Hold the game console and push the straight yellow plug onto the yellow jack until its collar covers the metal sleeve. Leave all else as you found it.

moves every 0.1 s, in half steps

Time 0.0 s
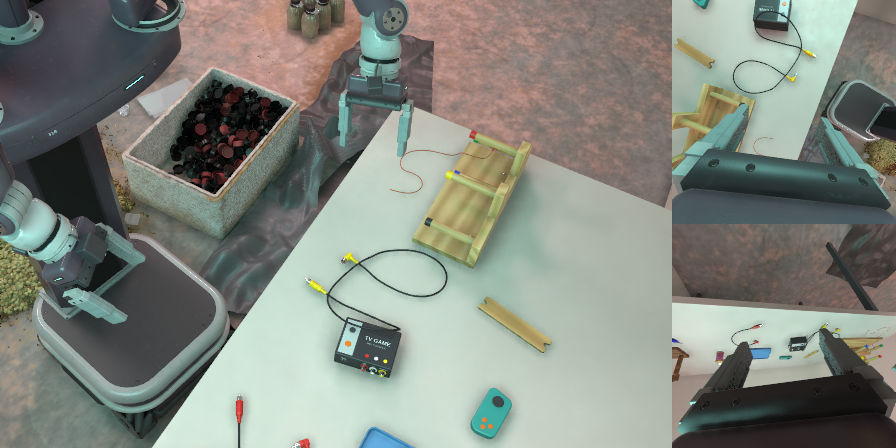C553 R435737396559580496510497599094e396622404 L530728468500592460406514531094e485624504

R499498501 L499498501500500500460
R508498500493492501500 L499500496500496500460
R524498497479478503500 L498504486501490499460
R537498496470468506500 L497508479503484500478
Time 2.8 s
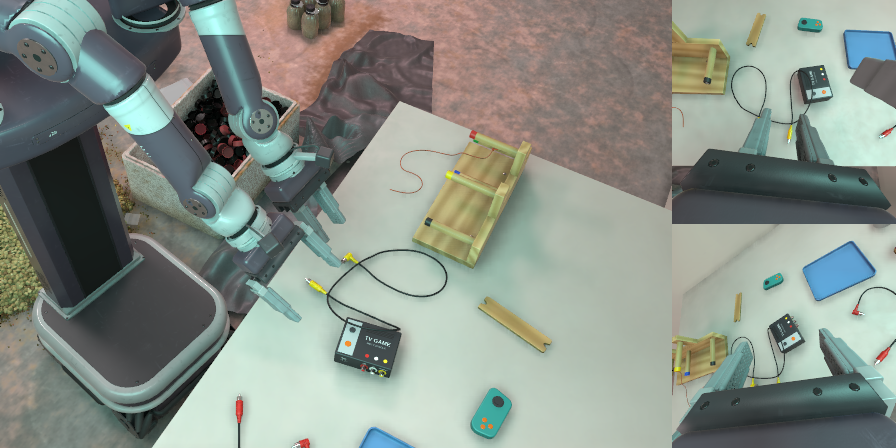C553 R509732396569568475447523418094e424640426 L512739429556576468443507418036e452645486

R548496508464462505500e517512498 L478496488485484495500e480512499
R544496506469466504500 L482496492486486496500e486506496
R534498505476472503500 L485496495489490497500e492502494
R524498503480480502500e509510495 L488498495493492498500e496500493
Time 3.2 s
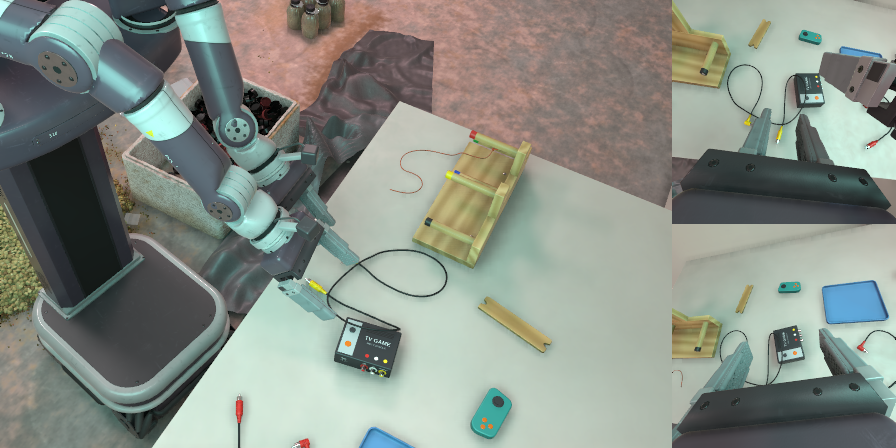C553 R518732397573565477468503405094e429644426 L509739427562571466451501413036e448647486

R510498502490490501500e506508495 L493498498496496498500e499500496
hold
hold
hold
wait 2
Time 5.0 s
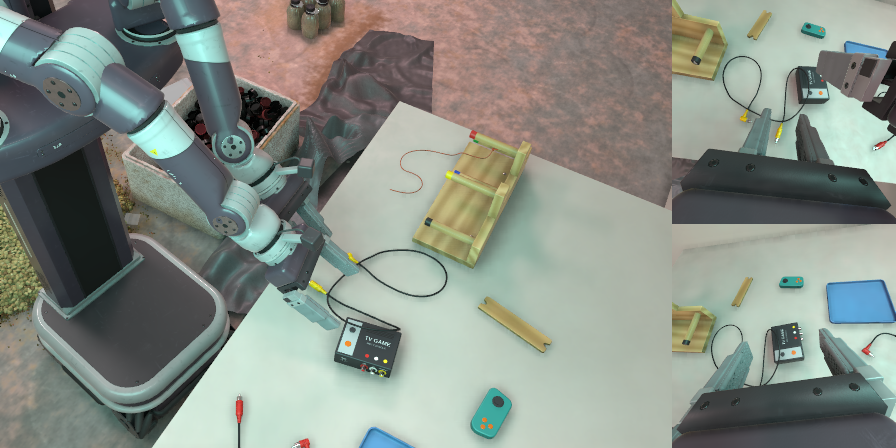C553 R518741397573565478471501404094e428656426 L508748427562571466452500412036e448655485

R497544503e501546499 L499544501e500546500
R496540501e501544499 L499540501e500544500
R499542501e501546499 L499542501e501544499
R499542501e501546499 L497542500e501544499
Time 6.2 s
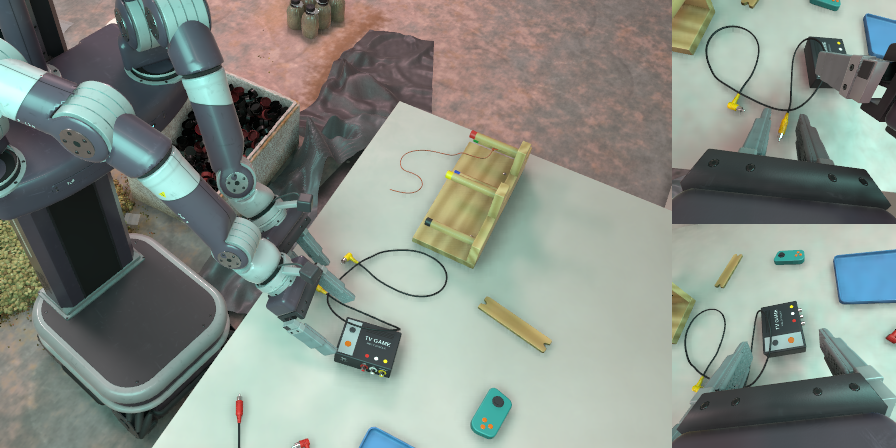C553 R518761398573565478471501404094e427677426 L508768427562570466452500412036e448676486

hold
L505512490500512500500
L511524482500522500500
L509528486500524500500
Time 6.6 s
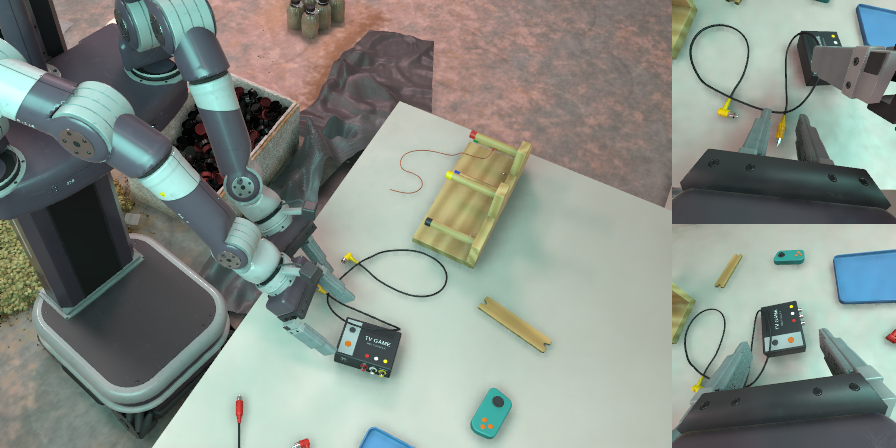C553 R518761398573565478471501404094e427677426 L510772425559571460444500417036e449679486

L503526492500522500500
L500520497500514500500
Re501504499 L499512501e509506495
Re500504500 L499506501e507500493
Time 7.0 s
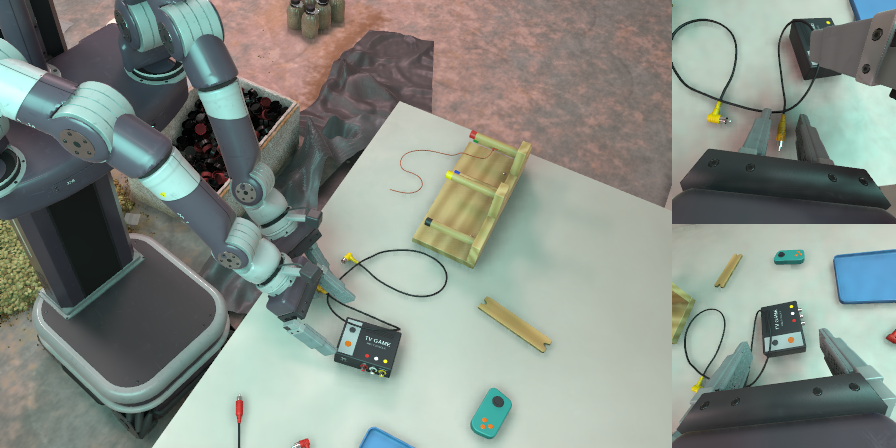C553 R518761398573565478471501404094e427677426 L510776424555571456437501422036e452682485

L499504501e505502493
L497502500e503502497
Re501504499 Le503500497
hold
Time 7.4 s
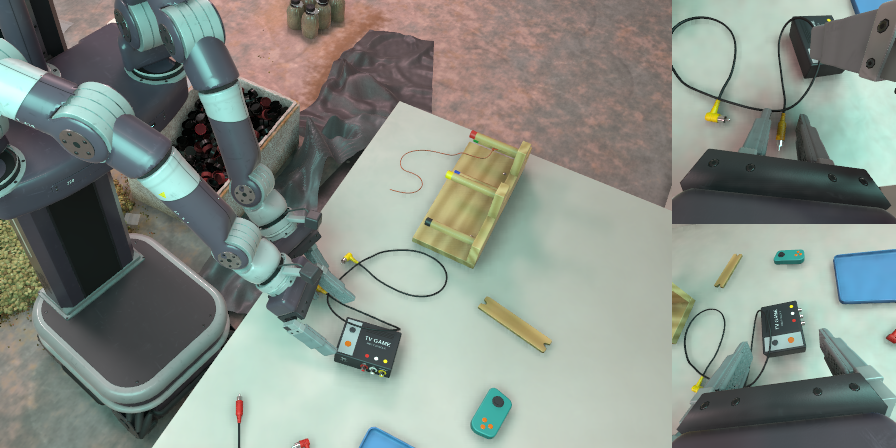C553 R518761398573565478470501404094e427678426 L510777424555571456437500422036e453682484

L499498501500500500464
hold
hold
hold
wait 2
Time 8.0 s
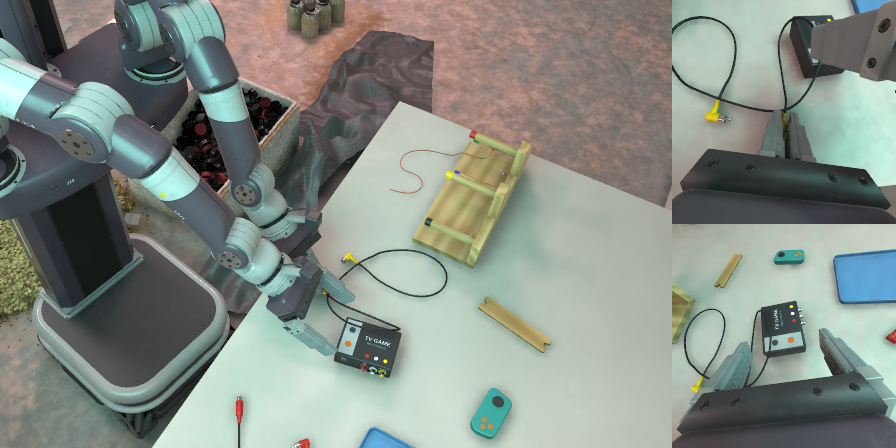C553 R518761398573565478471501404094e427678427 L510777424555571456437500422011e453682484

L503484503
L507470507
L516456518500494500500
L526452525500486500500
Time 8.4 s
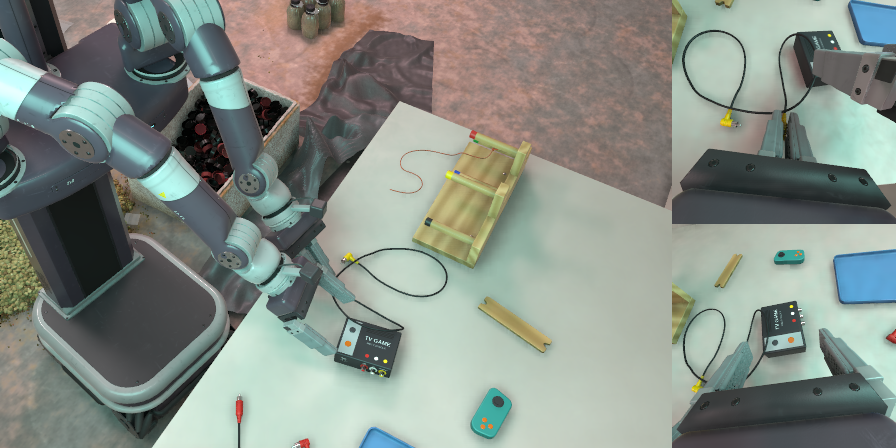C553 R518761398573565478471501404094e427678427 L513770426556571457439500421011e453678486

L537454532500480500500
L542464538500478500500
L541474536500480500500
L537482532501482499500
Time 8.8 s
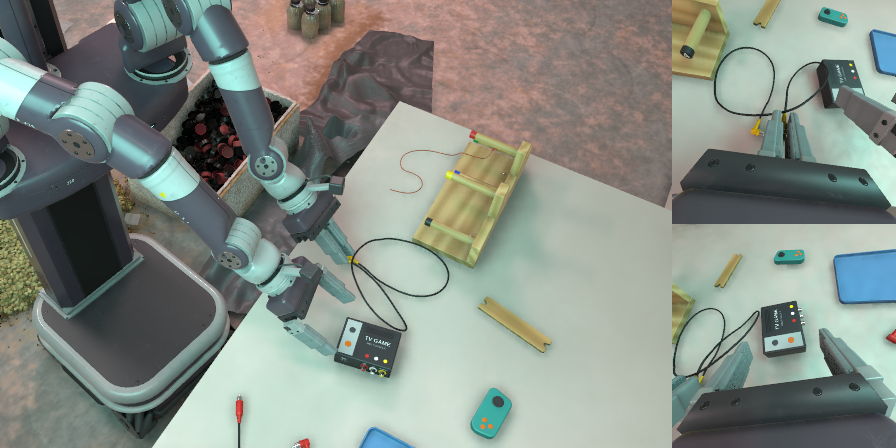C553 R518761398573565478471501404094e427678427 L521763434561571465451499413011e455670487

L530486527501484499500
L522490521500488500500
L511494512
hold
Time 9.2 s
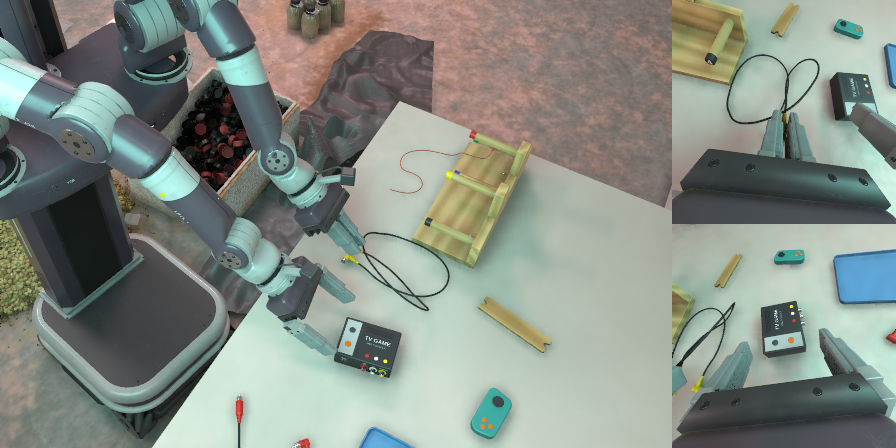C553 R518761398573565478471501404094e427678427 L525762437564571470457500410011e458668487

hold
hold
hold
hold
hold
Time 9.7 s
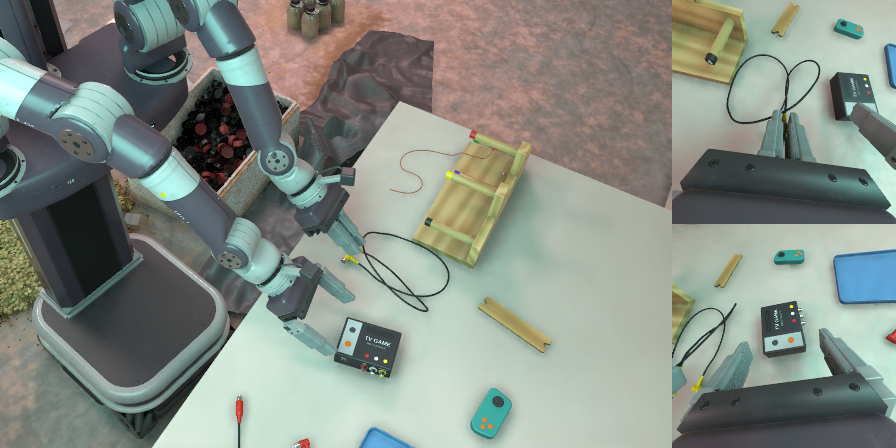C553 R518761398573565478471501404094e427678427 L525762437564571470457500410011e458668487

R511514501
R524528500e517542498
R531534499e520552498 Le503498494
R531534499500498500500e524548494
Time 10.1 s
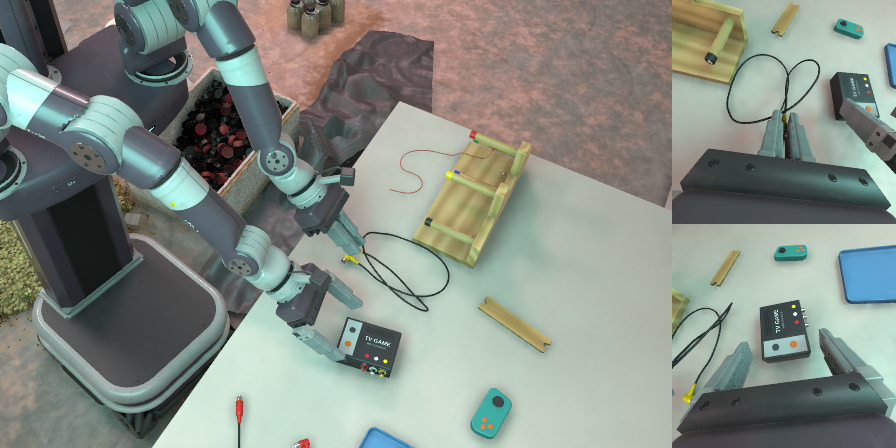C553 R523767397573565478471501404094e430685426 L525762437564571470457500410011e458668487

R528526499e523538493
R520520498e514536495 Le503502497
R510508499
hold
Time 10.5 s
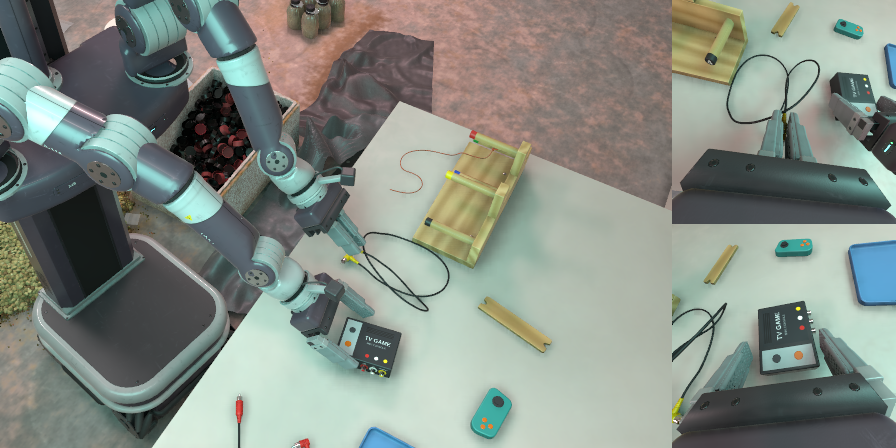C553 R528772397573565479471501404094e433692425 L525762437564571470457500410011e458668487

hold
R497498500499500499460
R499498499499500499460
R500498500500500500460
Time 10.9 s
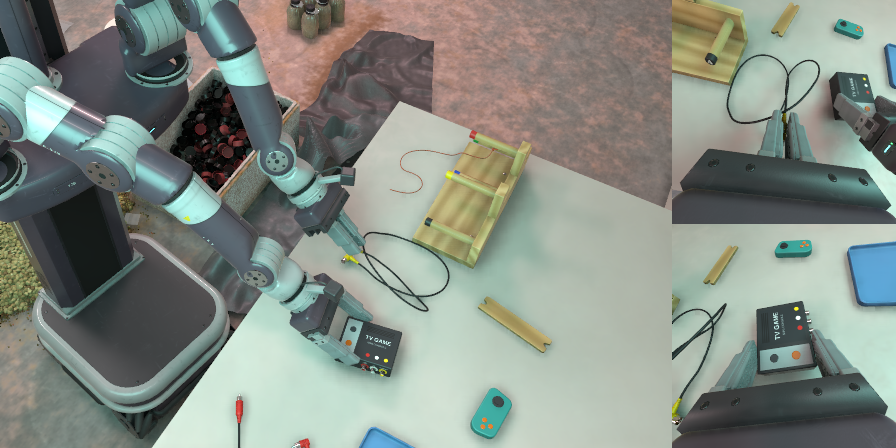C553 R528771396573564478471500404075e432692426 L525762437564571470457500410011e458668487

R500498503500500500490
R497498503500500500490
R497498503501500499490
hold
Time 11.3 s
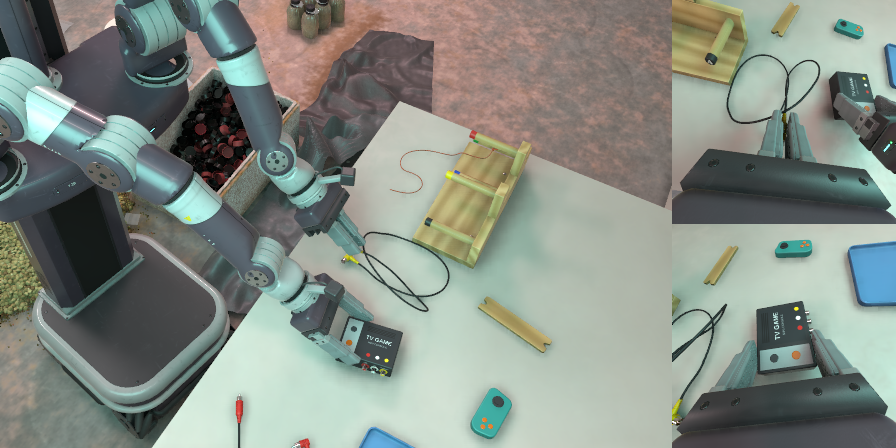C553 R528771397573564479471501404074e433692425 L525762437564571470457500410011e458668487

hold
hold
hold
R490498504499486499500 L504498486500504500500
R480496507499472499500 L512500468499508501500
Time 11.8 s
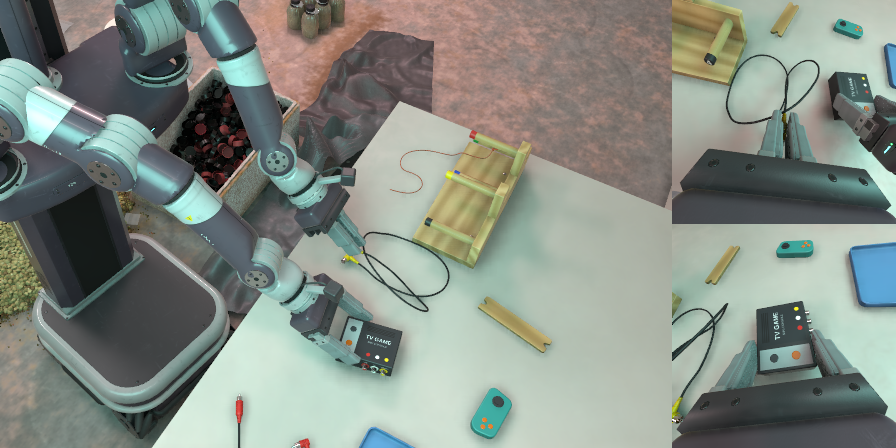C553 R527771397574564481475500403074e434690424 L526762436563571469456500410011e459668486

R474498513501464501500 L517500450494518505500
R472498514503462500500 L517498436491528508500
R472498514501462499500 L519496423490534509500
R473496511500464500500 L520498417488536511500
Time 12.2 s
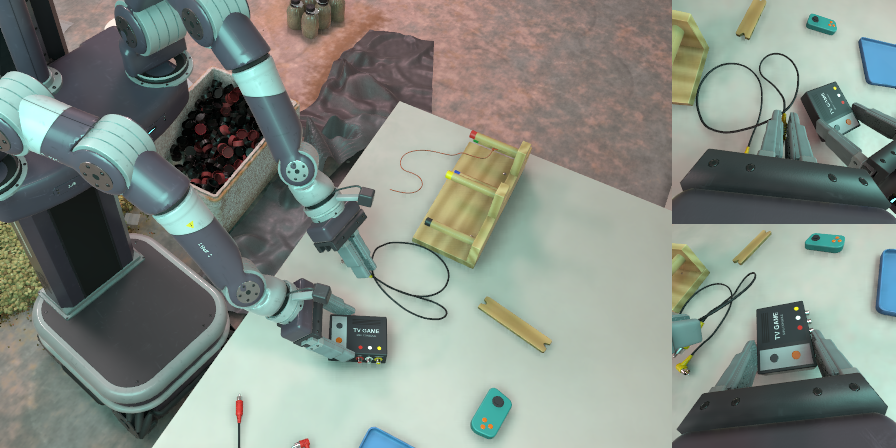C553 R522771399577564502502500400074e434683417 L530763423553573456441493419011e463674484

R473498511500464500500 L519498413487538512500
R474498513501462499500 L513498413487540512500
R475498512501464499500 L509498411485540511500
R477498510500468500500 L506498411485540511500e553560463
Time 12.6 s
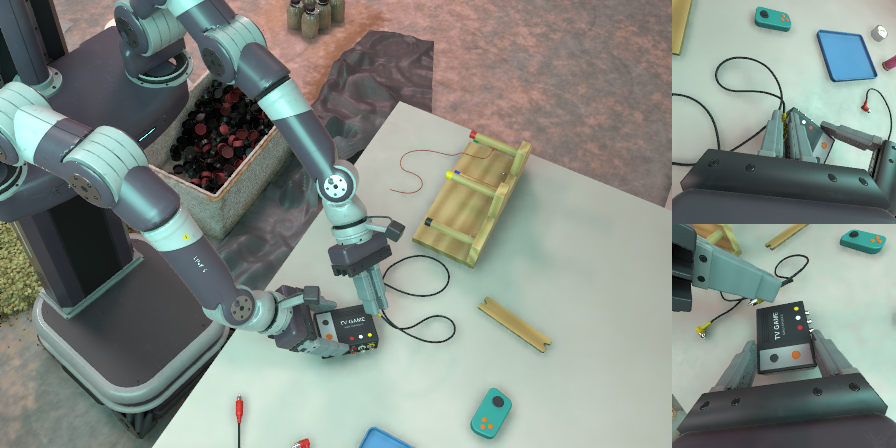C553 R517771402574564522528500404074e433683411 L534763404530572438423481440011e470691481

R486498505500480500500e501506486 L503502417487538509500e557554456
Re503506492 L501510424487536509500e555562456
Re503504494 L499522442490526507500e541564465
Re504504496 L498528459493516504500e527556473
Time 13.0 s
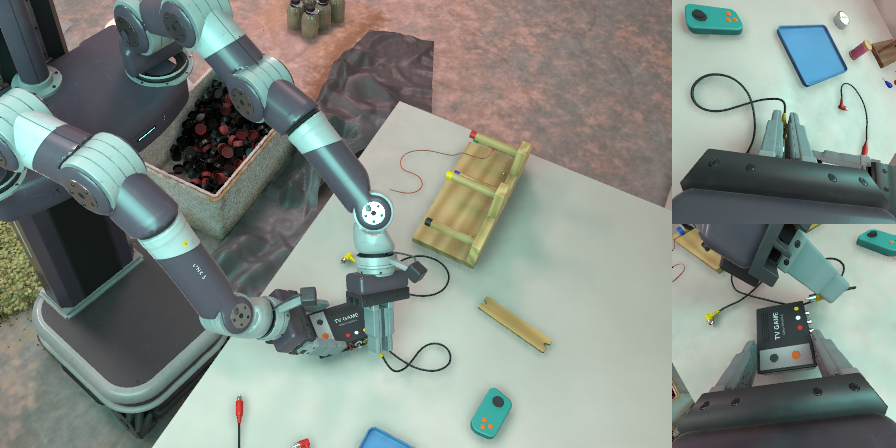C553 R515772402571564528536500407074e433683409 L535766387508569428412471462011e481702472

L495530480e515534484
L494528497e507518493
L494520505
L494516508
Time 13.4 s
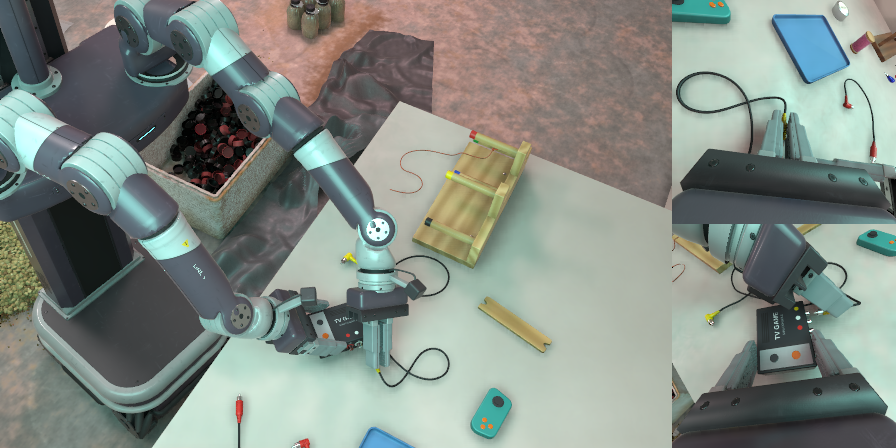C553 R515772402571564528536500407074e433683409 L534773385506568427411470465011e483707470

hold
hold
hold
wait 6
L504500504
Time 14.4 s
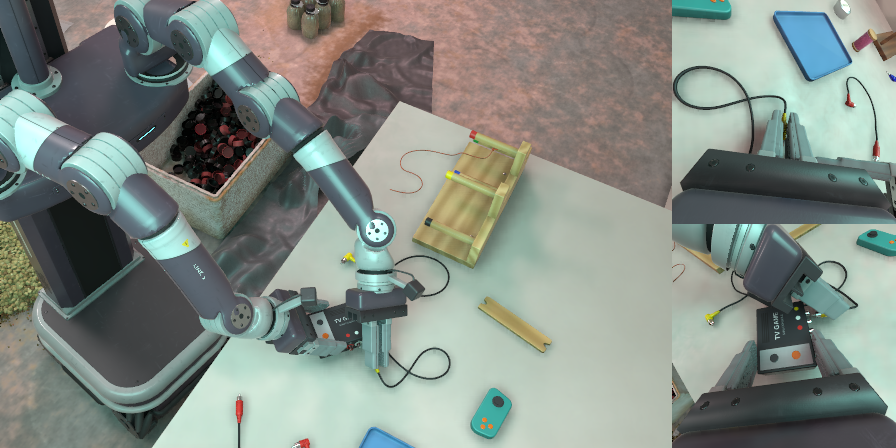C553 R515772402571564528536500407074e433683409 L534774385506568427411470465011e483707470

L507502507
L505500506
L500498503
hold
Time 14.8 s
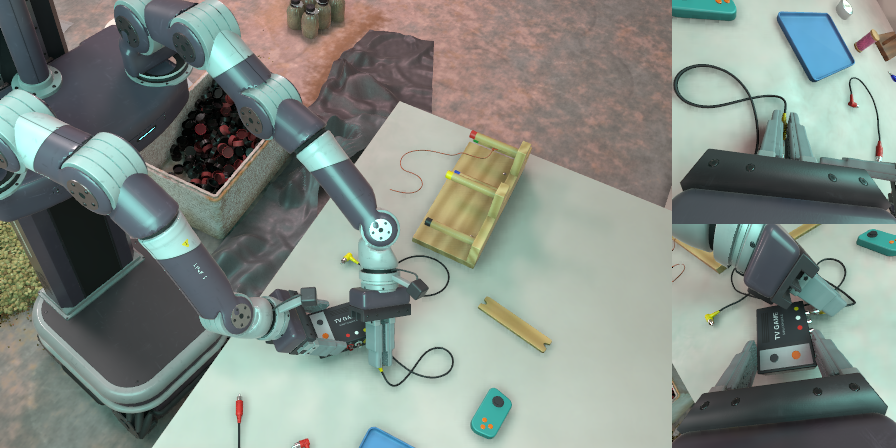C553 R515772402571564528536500407074e433683409 L536774386506568427411470465011e484708470

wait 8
L497496503
hold
hold
hold
L497498503
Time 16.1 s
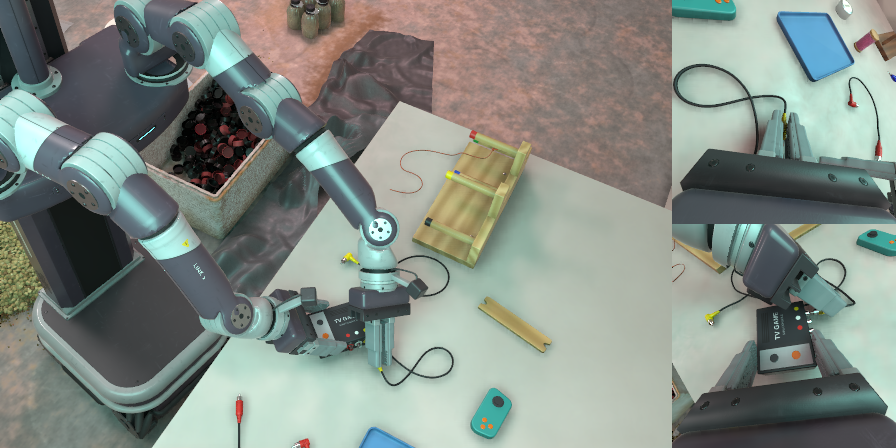C553 R515772402571564528536500407074e433683409 L535774386506568427411470465011e484708471

L496498504
L495498507
L495498507
L494498508
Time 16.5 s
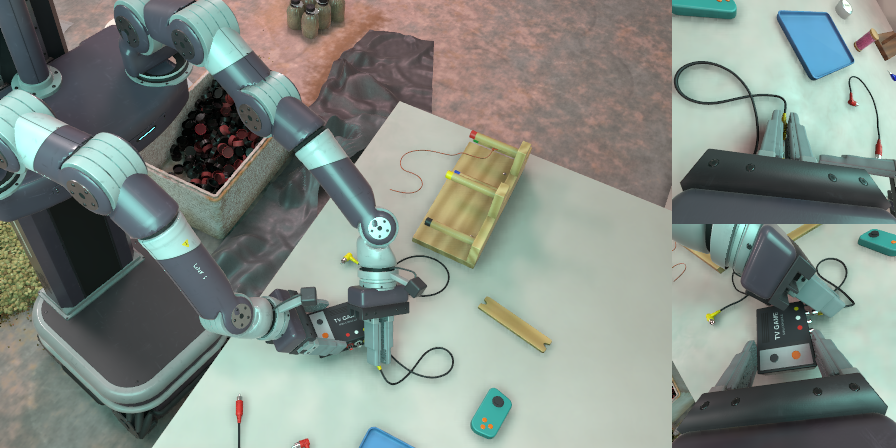C553 R515771403571564529537500407074e433683409 L535774387506567426411470465011e483708471

L495498510
L494498508
L495498507
hold
R500498497
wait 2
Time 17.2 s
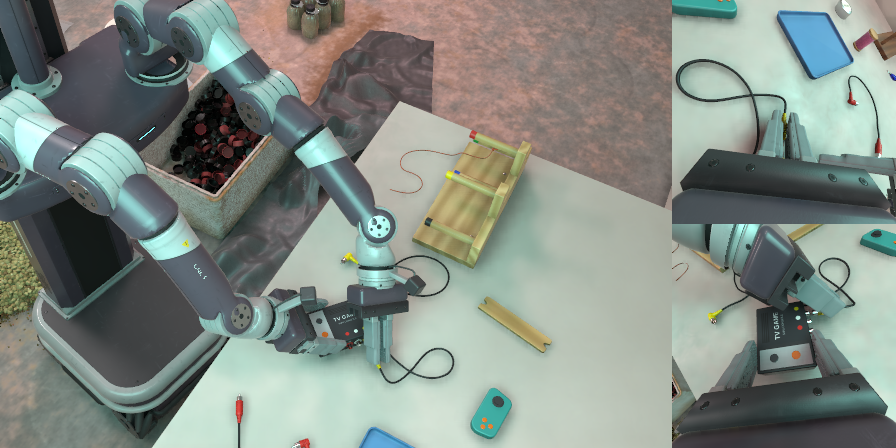C553 R515771403571564529538501407074e433683409 L535774388506567426411470465011e483707471

L497498500
L500498494
R500498497500502500500 L500496494
L499494499
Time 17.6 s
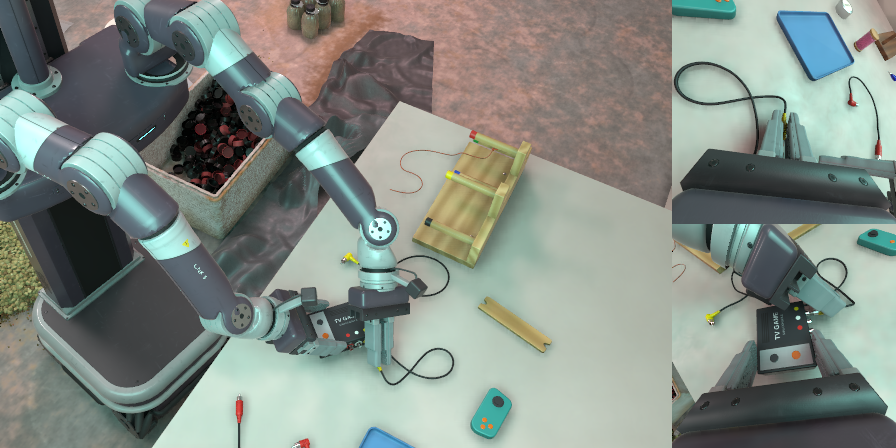C553 R515771402571564528536501407074e433683409 L535774386506568427411470465011e484708471

L497492500
L496494501
L496496504
L495498507
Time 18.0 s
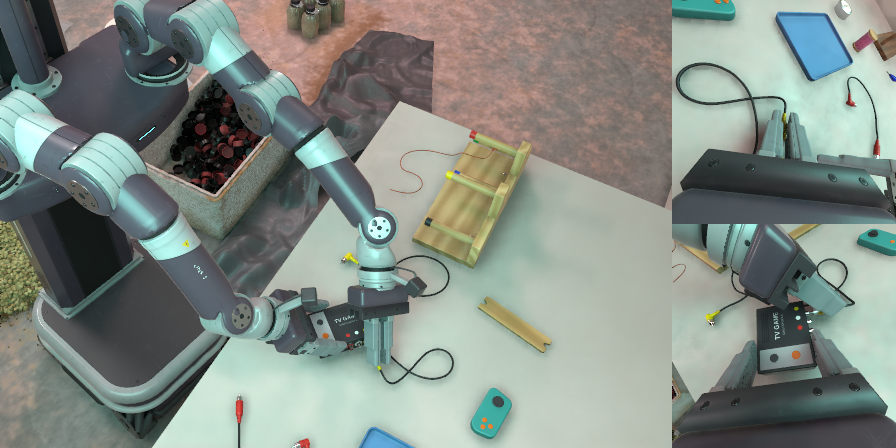C553 R515771402571564528537501407074e433683409 L535773387506568427411470465011e483707471

L497498508
L495496510
hold
L497498503
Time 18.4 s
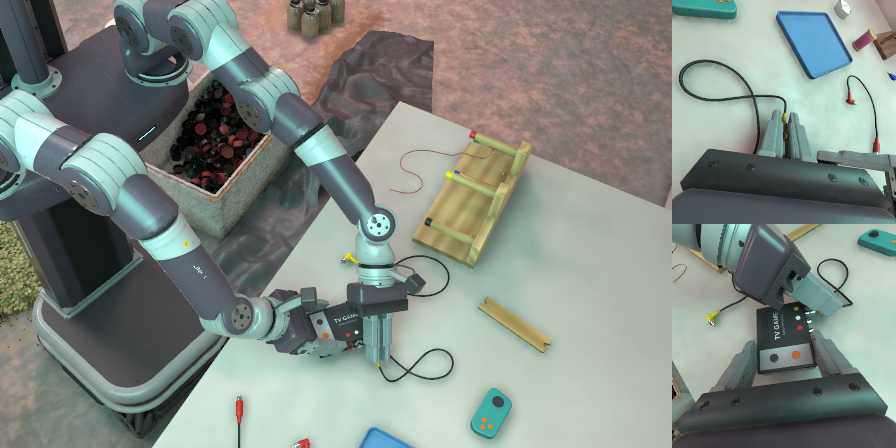C553 R515771402571564529537501407074e433683409 L535773388506568427411470465011e483706472

hold
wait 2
R499498499499502499500 L495498507
R499498496499504499500 L494498511
R500498492499506499500 L492500515504502502500
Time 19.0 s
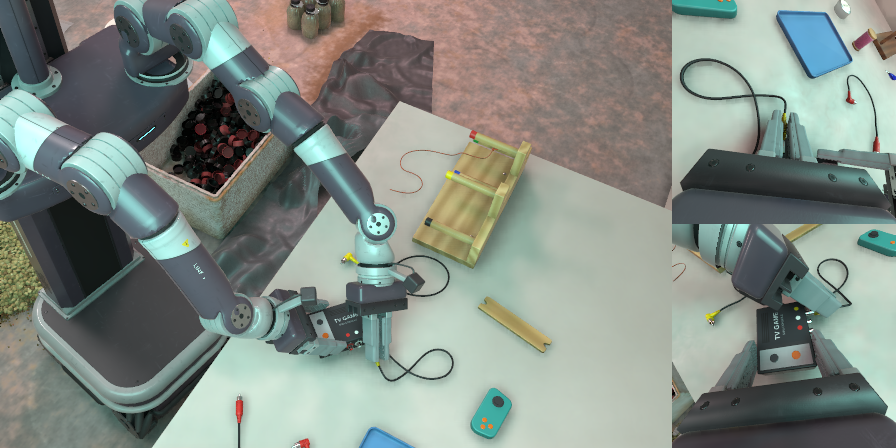C553 R515772402571564528537500407074e433683409 L534773388506567426411470465011e483705472

R502498490497510500500 L492502515508502503500
R502498487496512498500 L492502518510500505500
R505496485496512498500 L492502521510500505500
R505496482496512498500 L489502521504500502500
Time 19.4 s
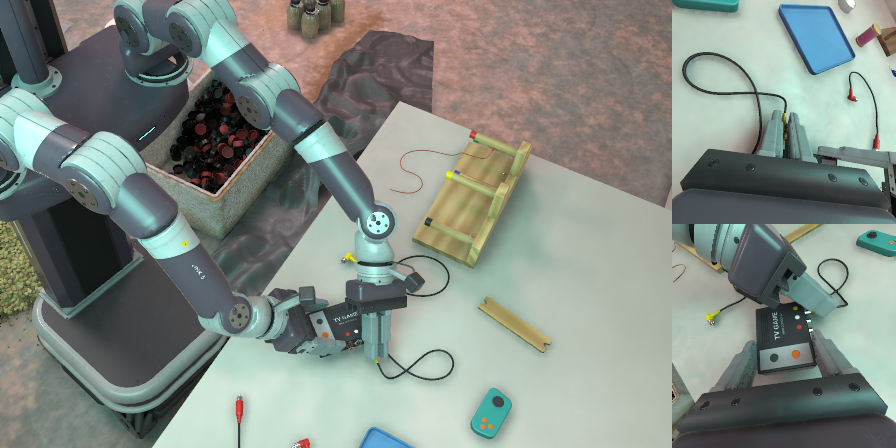C553 R515771403572564528536500407075e433683409 L534774390505570429412470464011e483703472

R507498481493514498500 L491500519497500500500
R507496481 L491498517494500500500
R507496483496512498490 L492498515494500500500
R508496482497512497490 L492500515501500501500
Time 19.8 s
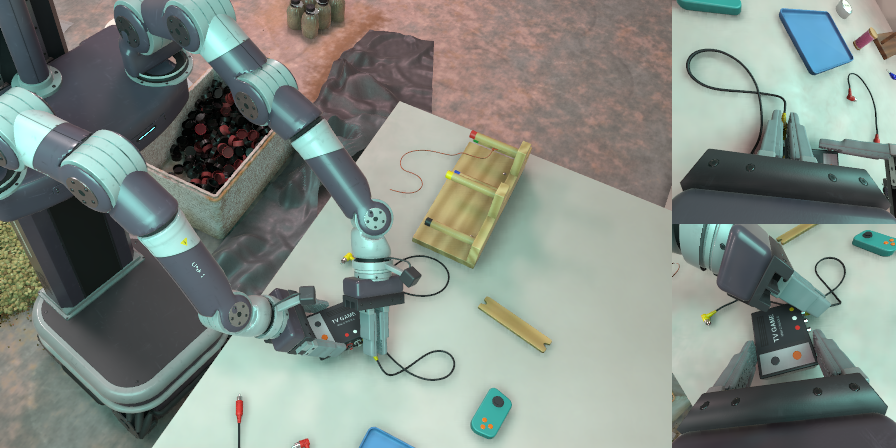C553 R515772402572565525534498406078e433683409 L534773391508567426412471464011e482703473

R508496482499514499490 L492502515508502503500
L491504514511504506500
L491504514512502508500
L491502514506502503500
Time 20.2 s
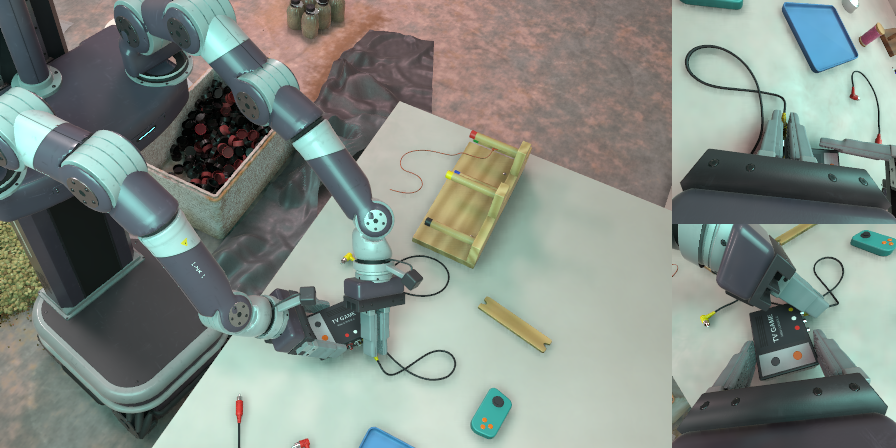C553 R515772402573564525533498406079e433683409 L534774391507571430412471462011e483702472

L491498514497502500500
R503494489499508499500 L492496510494504500500
R502494493500504500500 L493498504494506500500
R501496499503500500490 L496496498
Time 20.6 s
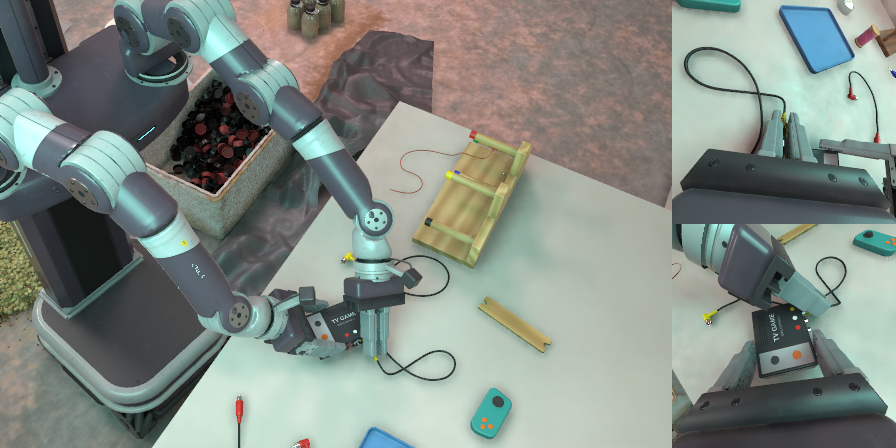C553 R515772402572564527535499406077e433683409 L533773391506568427411470465011e482703473

R500496506503496500490 L499498496497502500500
R500496506503498500490 L499498496
R500498506501500499490
R500498506500502500490
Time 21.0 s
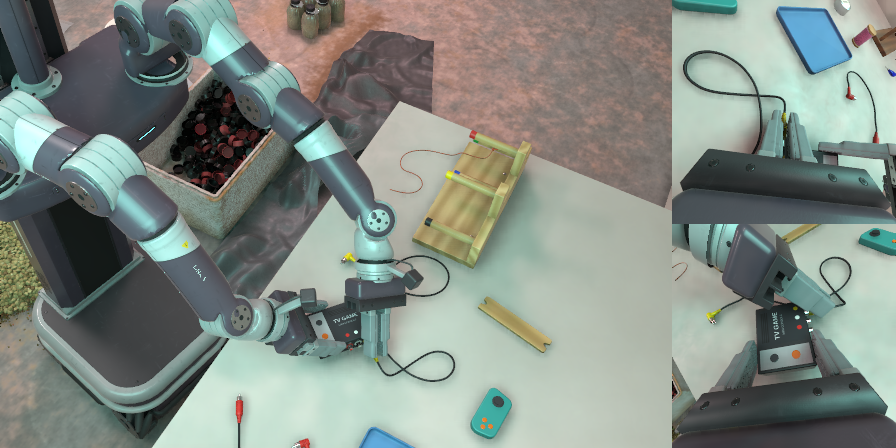C553 R515772402571564529538501407075e433683408 L534773390505568427411470466011e483704473

R500498506500500500500
hold
hold
hold
R500498503 L497498500
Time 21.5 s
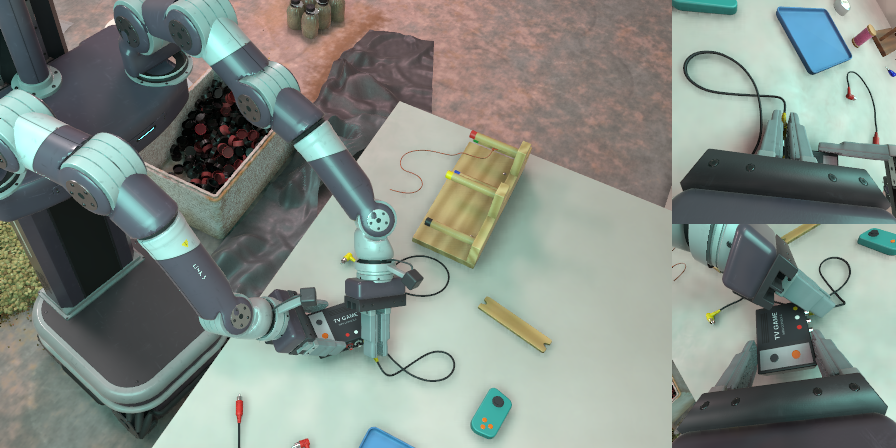C553 R515772402571565529537501407075e433683409 L534773390505568427411470466011e483704473

R500498503501500499500 L497498500500498500526
hold
hold
R499498501
L497494503
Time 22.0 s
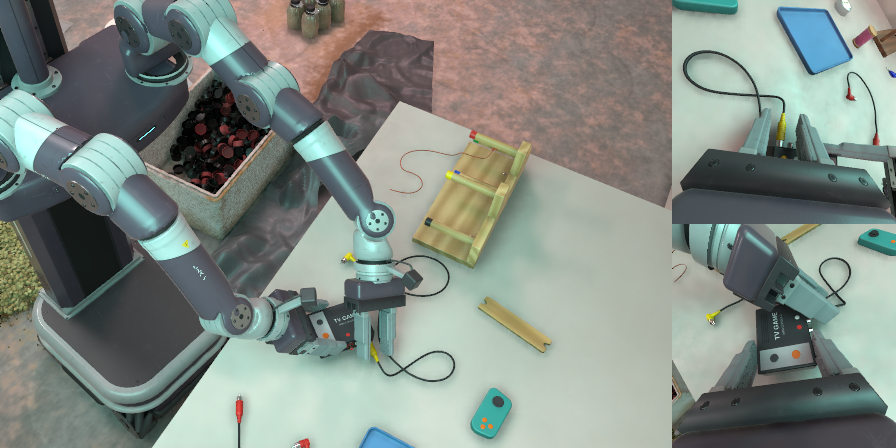C553 R515772402571564529537501407075e433683408 L534773390506568427411470465037e483704473

L497482506
L498466513
L497454530
L495450548
